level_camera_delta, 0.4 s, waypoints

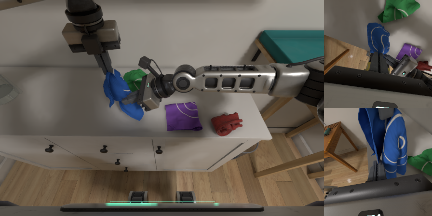R -120 350 284, -86 50 5, 6 0 100, 2. L -160 254 321, 0 100 0, 99 0 16, 2. Base. Head 0 54. Camera 1285, 0 81 58, 100 0 0

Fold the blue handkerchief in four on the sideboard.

R513470502500500492498 L483512498500510500502
